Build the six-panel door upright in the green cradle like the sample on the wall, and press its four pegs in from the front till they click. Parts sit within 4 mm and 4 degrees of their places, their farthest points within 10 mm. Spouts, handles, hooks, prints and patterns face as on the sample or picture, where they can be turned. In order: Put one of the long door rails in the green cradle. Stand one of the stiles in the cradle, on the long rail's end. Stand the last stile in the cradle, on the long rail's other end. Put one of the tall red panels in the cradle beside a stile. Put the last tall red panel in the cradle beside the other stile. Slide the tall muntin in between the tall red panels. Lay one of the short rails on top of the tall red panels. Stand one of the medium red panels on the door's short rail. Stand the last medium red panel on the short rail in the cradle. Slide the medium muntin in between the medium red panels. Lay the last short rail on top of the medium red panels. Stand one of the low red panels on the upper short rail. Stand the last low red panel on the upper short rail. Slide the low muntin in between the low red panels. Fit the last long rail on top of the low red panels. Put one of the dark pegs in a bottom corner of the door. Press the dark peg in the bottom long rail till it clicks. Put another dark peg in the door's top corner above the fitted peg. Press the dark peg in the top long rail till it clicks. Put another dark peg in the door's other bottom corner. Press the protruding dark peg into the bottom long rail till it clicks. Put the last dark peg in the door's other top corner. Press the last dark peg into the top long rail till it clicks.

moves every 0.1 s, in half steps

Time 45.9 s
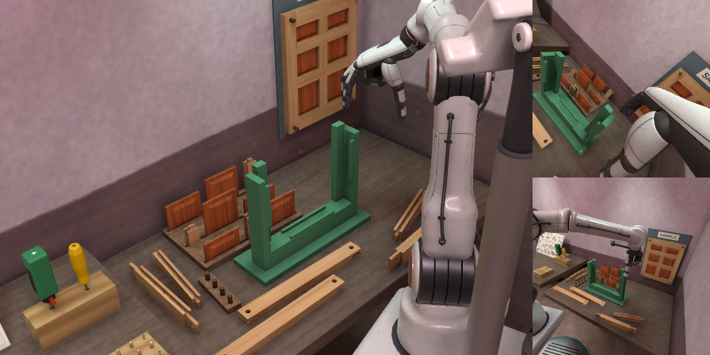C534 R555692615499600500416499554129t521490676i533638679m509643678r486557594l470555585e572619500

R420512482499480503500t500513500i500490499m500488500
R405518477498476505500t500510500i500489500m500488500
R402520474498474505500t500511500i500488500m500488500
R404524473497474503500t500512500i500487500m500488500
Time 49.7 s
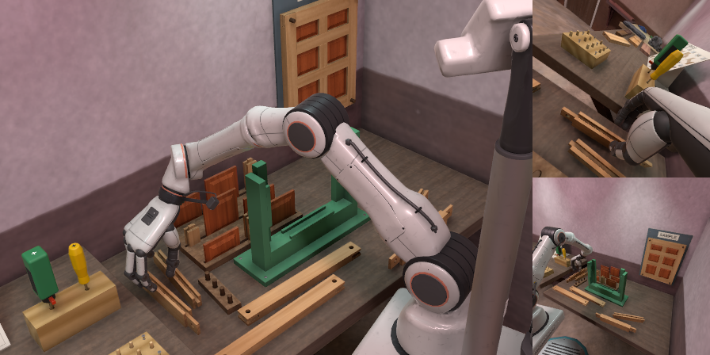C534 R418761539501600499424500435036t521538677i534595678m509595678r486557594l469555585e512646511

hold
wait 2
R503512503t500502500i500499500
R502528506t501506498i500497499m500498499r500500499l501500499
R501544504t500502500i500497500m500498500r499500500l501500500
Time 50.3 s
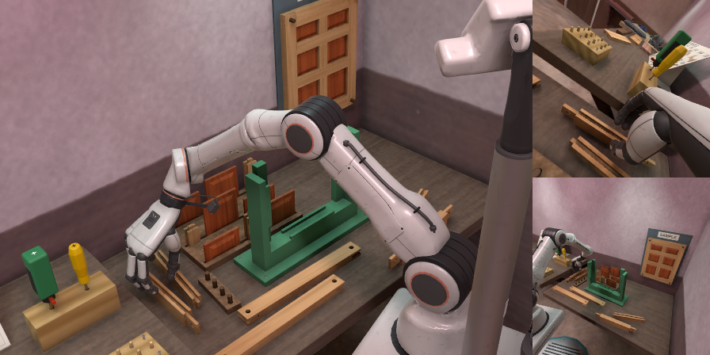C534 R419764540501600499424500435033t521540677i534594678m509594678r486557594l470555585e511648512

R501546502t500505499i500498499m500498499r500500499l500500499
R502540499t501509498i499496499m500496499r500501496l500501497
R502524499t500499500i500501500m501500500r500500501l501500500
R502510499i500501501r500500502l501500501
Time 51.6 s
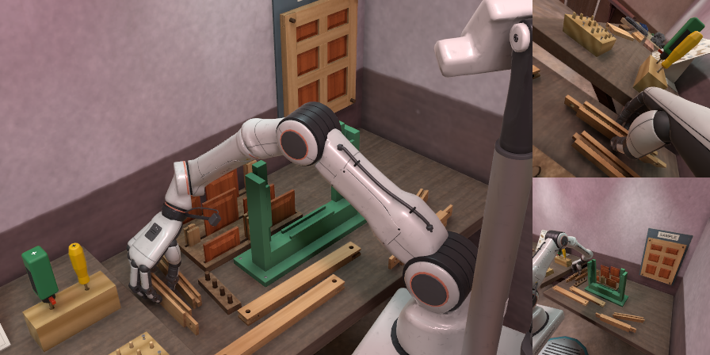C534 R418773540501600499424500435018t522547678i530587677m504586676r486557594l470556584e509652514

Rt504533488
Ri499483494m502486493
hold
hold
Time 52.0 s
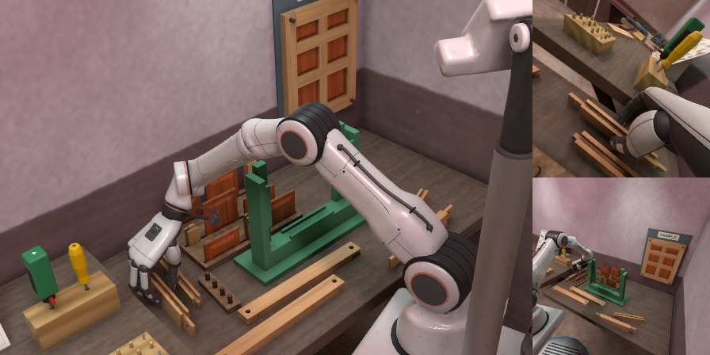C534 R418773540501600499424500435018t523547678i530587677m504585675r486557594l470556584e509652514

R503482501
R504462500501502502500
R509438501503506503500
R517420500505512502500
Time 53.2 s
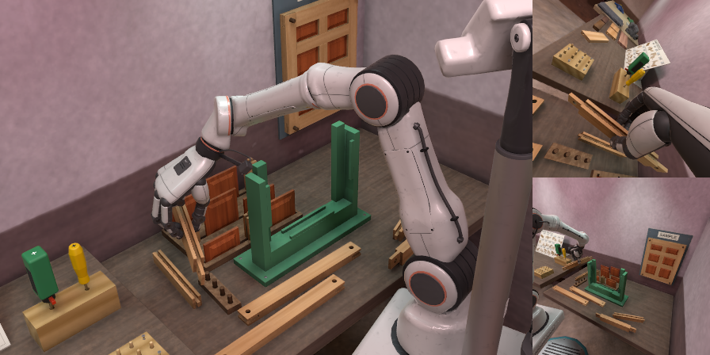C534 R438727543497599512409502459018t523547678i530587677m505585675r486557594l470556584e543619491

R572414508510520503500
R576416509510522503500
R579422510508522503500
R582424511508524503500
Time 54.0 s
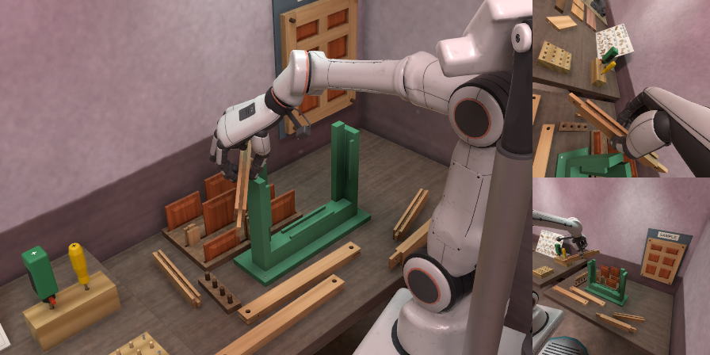C534 R473695549496597525400497495018t523547678i530587677m505585675r486557594l470556584e576615460

R600506530496536501500
R593530535491536499500
R583550536486536497500
R576564541486536497500
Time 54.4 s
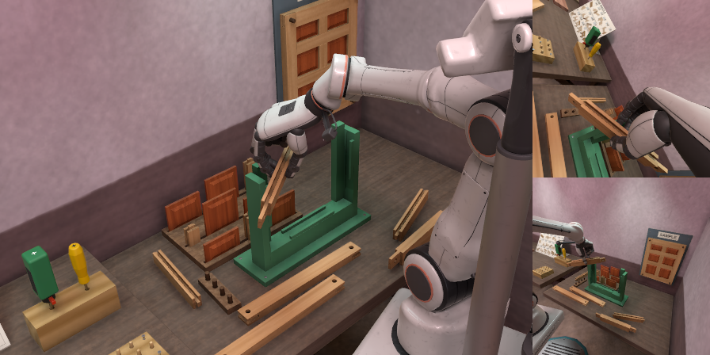C534 R497700556500598519403495526018t523547678i530587677m505585675r486557594l470556584e578616451

R567578545486534497500
R559586546483532496500
R549590548483528496500
R541594550485528495500
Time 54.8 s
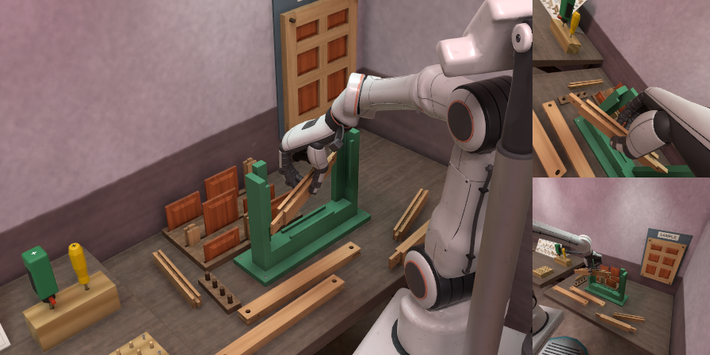C534 R508715563503600507411500546018t523547678i530587677m505585675r486557594l470556584e571614459

R536598555485526495500
R530594555485524495500
R524590555488522496500
R520580552492518497500
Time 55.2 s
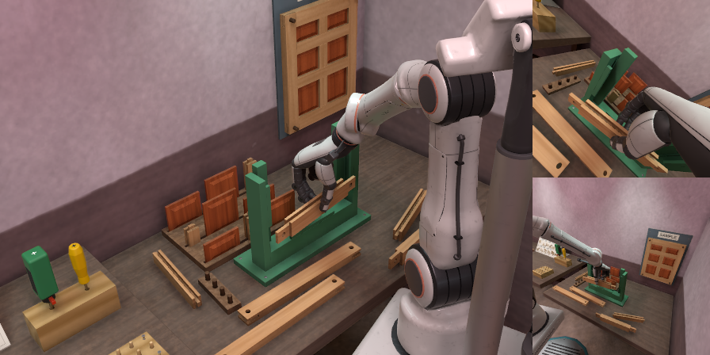C534 R516738575506599492423510563018t523547678i530587677m505585675r486557594l470556584e565614480

R514560542494512496500
R509540529497508497500
R503518514
R500508506
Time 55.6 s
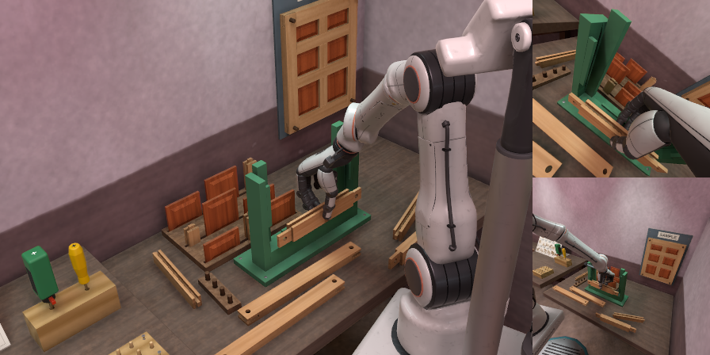C534 R519748581507599487427514567018t523547678i530587677m505585675r486557594l470556584e562616492

hold
R500500500
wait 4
R499498498
hold
hold
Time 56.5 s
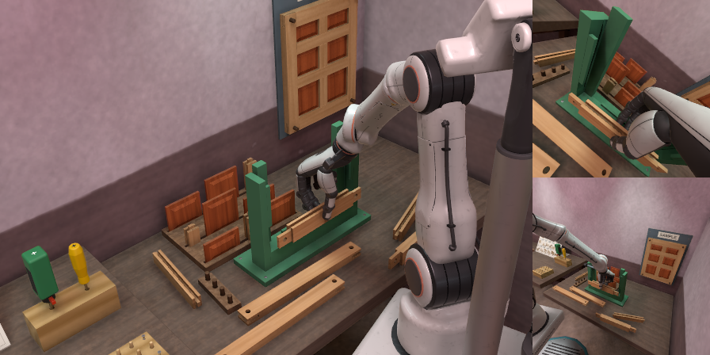C534 R519748582507599488427514567018t523547678i530587677m505585675r486557594l470556584e562616492

hold
R490504506501500502500
R479506517501502502500
R475506525503502501500
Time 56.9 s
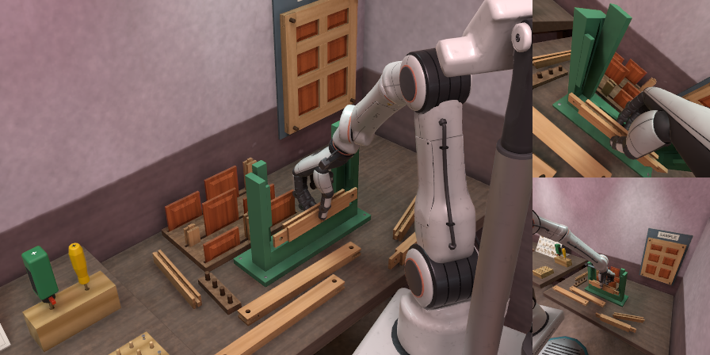C534 R515749584507599488428513568018t523547678i530587677m505585675r486557594l470556584e561617494

R474504527
R477504524
R482502520
R490506513
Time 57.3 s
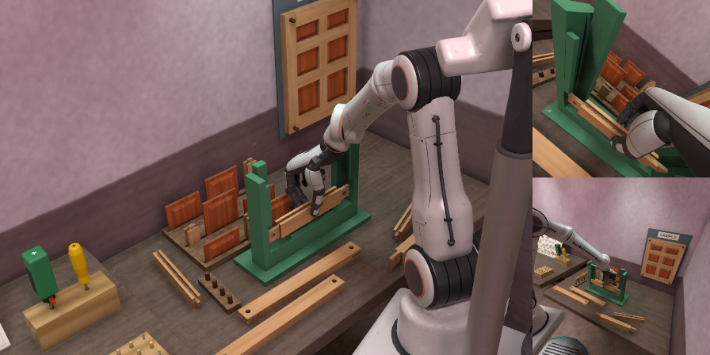C534 R511751590507599489428512568018t523547678i530587677m505585675r486557594l470556584e558619500

R494510507
R498514501
R499516498
R499518498
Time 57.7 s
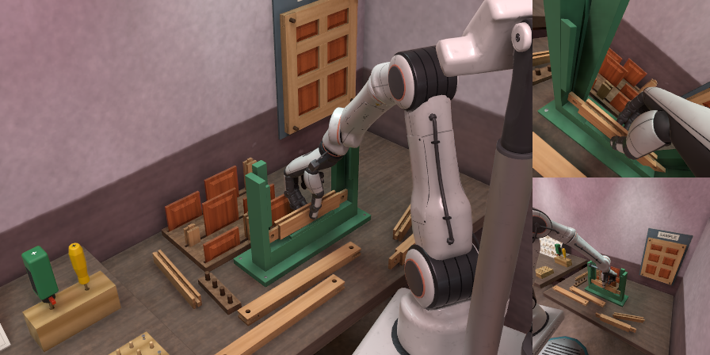C534 R511754591506599489428512568018t523547678i530587677m505585675r486557594l470556584e557620502

R499516496
R499510496
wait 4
Rt501517495i500491497m501493497
Rt501500500i500499500m500499500
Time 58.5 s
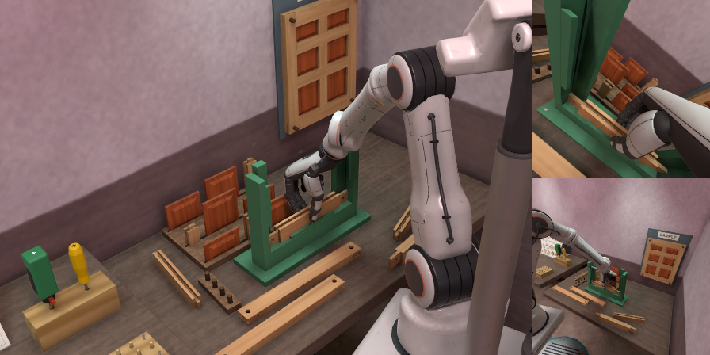C534 R510756591506599490428512568019t523546678i530587677m505585675r486557594l470556584e557621504

Rt500499500i500501500m500501500
Rt500499500i500502500m500502500
Rt500499500i500502500m500502500
Rt500498500i500503500m499503500
Rt499489499i501511501m501511502
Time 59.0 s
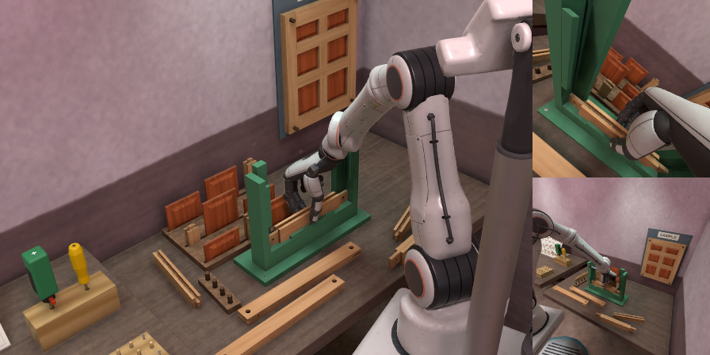C534 R510756590506599489428512568024t523544678i530590677m504587675r486557594l470556584e557621504

Rt499485499i502516501m502517502
Rt499483499i502519501m503521502
Rt499487499i502514500m503516501
Ri502507500m502508501
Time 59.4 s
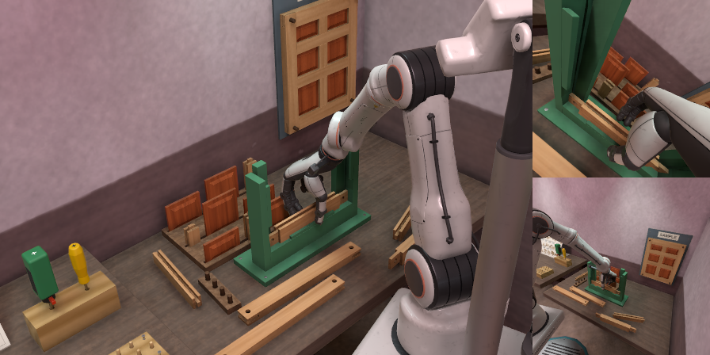C534 R510756590506599489428512568063t522526677i532611678m507610677r486557594l470556584e557621504

Rt500497500i501501500m502501501
Ri501497500m501498500
hold
hold
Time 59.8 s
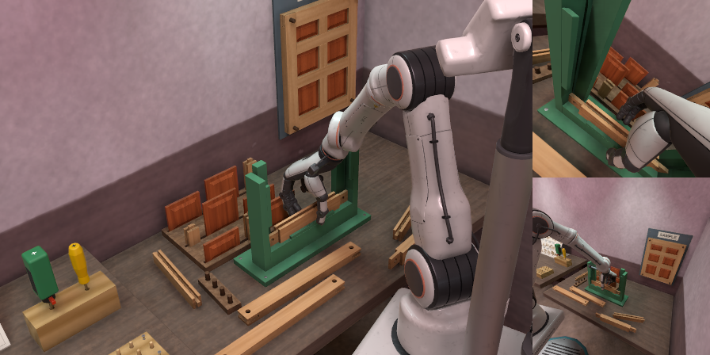C534 R510756590506599489428512568067t522522677i534611678m509611678r486557594l470556584e557621504

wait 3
R500498500
hold
R502488499
R501470497
R501454497500494500500
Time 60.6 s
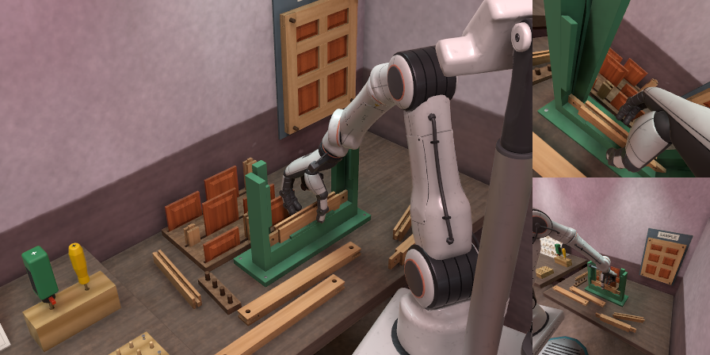C534 R510754590506599489428512568066t522523677i534610678m509610678r486557594l470556584e558620502

R500446494502484499500
R500448485502474499500
R502454473501468497500
R508464465499464498500
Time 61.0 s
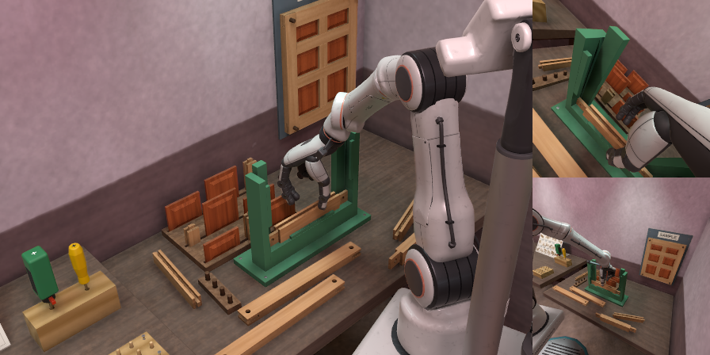C534 R510744588508599492419511557066t522523677i534610678m509610678r486557594l470556584e560618496

R511476457499464496500
R513484452498464494500
R514490447496462495500
R514496447495464498500
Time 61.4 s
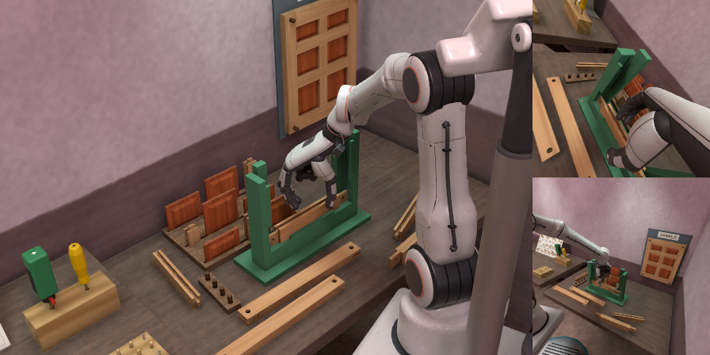C534 R513738578513599496405514529066t522523677i534610678m509610678r486557594l470556584e562616491

R513500446495464498500
R510500444495464498500
R510502443493462498500
R510504443494462500500
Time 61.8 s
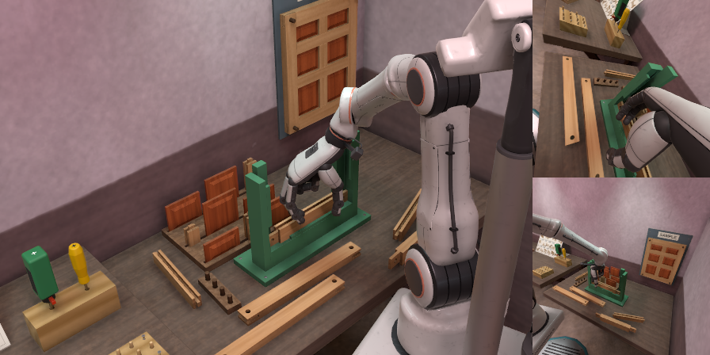C534 R516738566516599498401516501066t522523677i534610678m509610678r486557594l470556584e563615487

R509504445494464502500
R510504444494464502500
R510506444492464501500
R510506444493464503500
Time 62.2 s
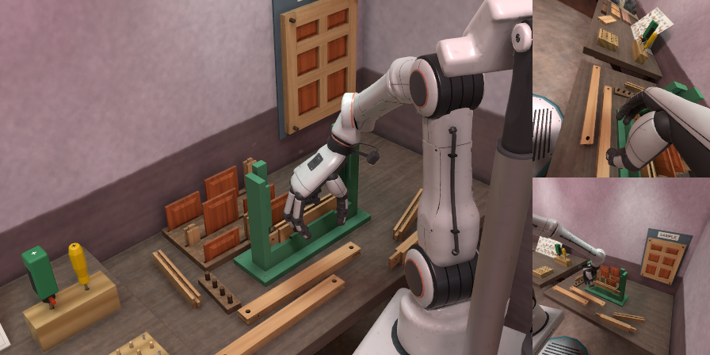C534 R518739556514599499404514477066t522523677i534610678m509610678r486557594l470556584e563615485

R508506443493464503500
R509504445493464503500
R509506447493464505500
R510506449491464506500
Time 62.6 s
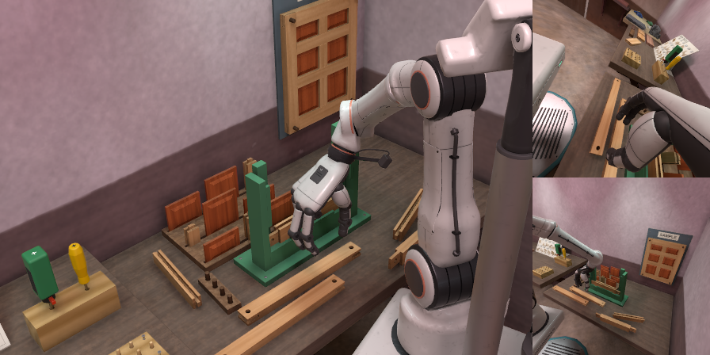C534 R520740542511599500415509448066t522523677i534610678m509610678r486557594l470556584e563615483

R509504451491468506500
R508504460493474503500
R505504474496482501500
R503502486496490501500
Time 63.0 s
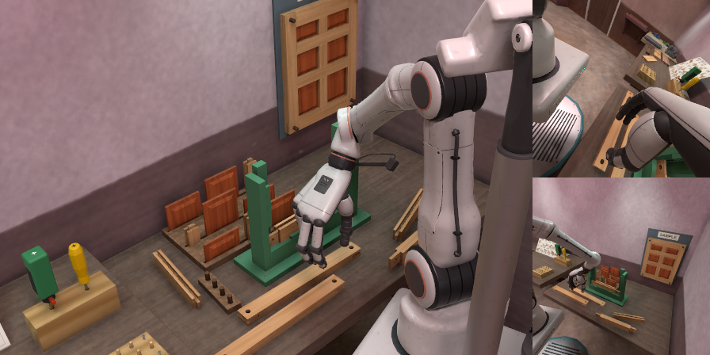C534 R521741534508600498427505432066t522523677i534610678m509610678r486557594l470556584e563614483

hold
hold
hold
B500504500
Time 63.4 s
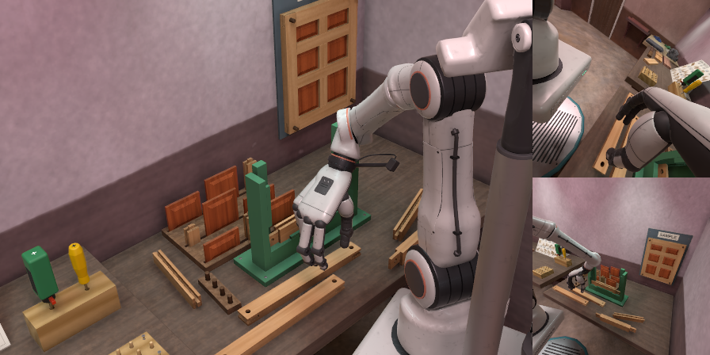C534 R521741533508600497428504431066t522523677i534610678m509610678r486557594l470556584e563615483

B499515500
B499530500
B498544499
B498552499
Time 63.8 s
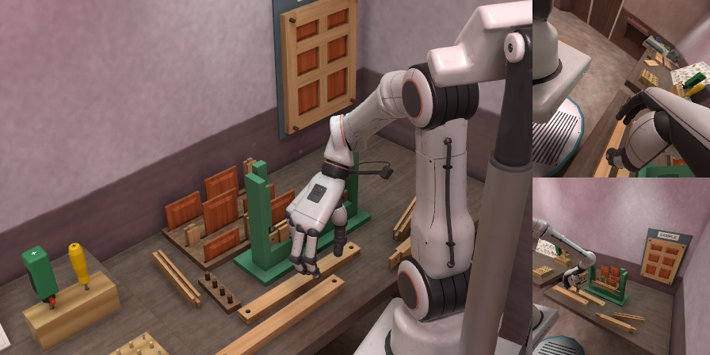C534 R515741523508600496428503431066t522523677i534610678m509610678r486557594l470556584e557615474

B497556500
B498554500
B498548499
B499536499
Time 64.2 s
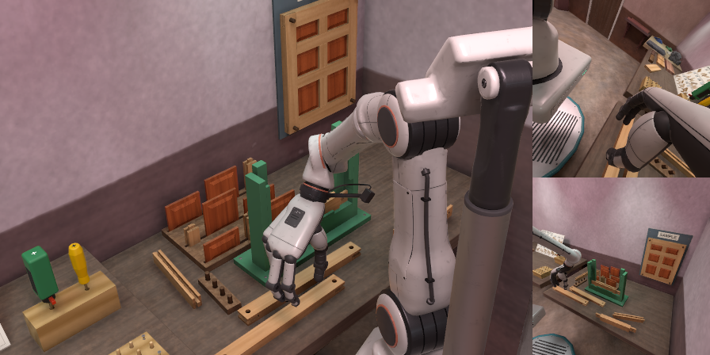C534 R504741505508600497428504431066t522523677i534610678m509610678r486557594l470556584e545615454

B499521500
hold
hold
hold
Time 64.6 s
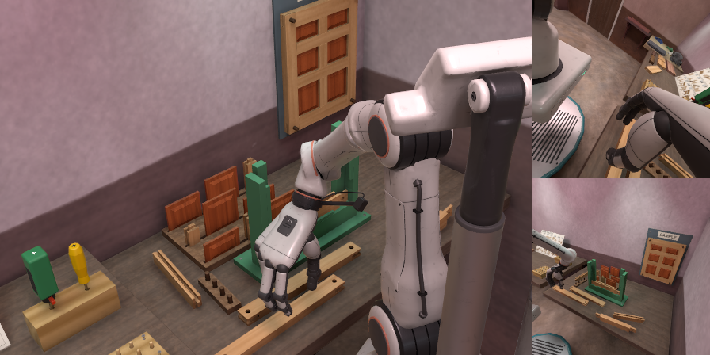C534 R500741499508600497428504431066t522523677i534610678m509610678r486557594l470556584e542615449

hold
hold
R498500501499506496500
R496500501497514493500
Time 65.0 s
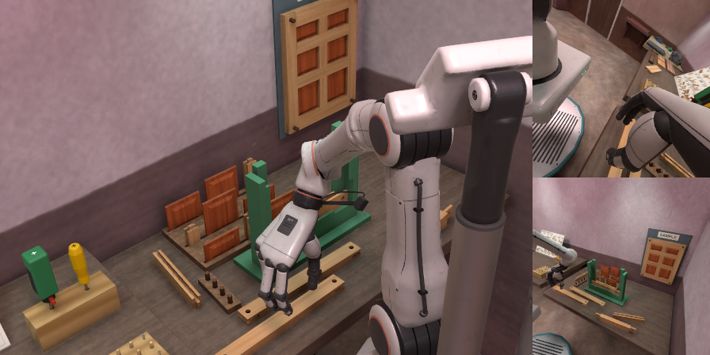C534 R500741499509600496427504432066t522523677i534610678m509610678r486557594l470556584e542615449

R493500505497522488500
R491502506497530486500
R491502506496532484500
R491502506495532483500
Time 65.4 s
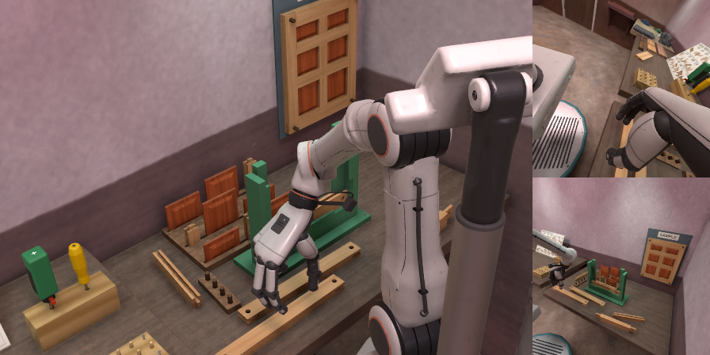C534 R499742500518598490415511448066t522523677i534610678m509610678r486557594l470556584e541615450

R491502506496532484500
R492502507496534484500
R492502507498534484500
R491502506498534484500
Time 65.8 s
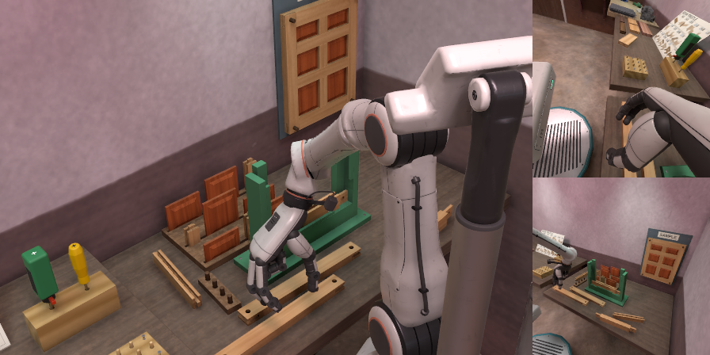C534 R498742501528594481407521471066t522523677i534610678m509610678r486557594l470556584e540615451

R491502506497532486500
R492502507497532486500
R492504507499532486500
R491504506498534484500
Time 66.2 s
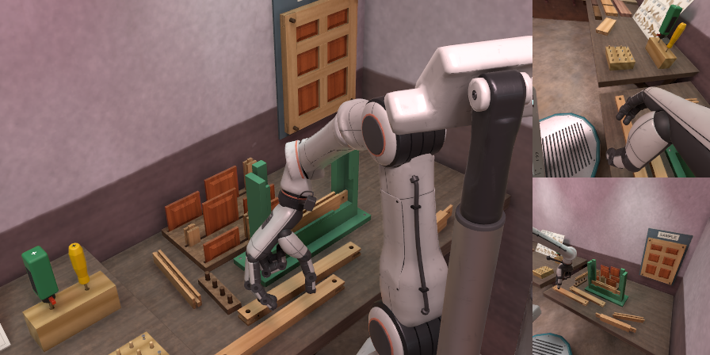C534 R496743502533590470406532494066t522523677i534610678m509610678r486557594l470556584e540615451

R491504506498534484500
R494504507499534486500
R494504507499534486500
R493504505499534486500
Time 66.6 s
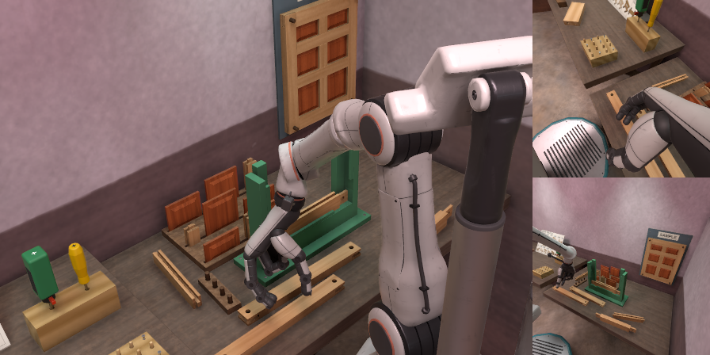C534 R494744503534585459412544518066t522523677i534610678m509610678r486557594l470556584e539615452

R493504505499532486500
R493504505499532486500
R493504505499534486500
R495506504499534486500
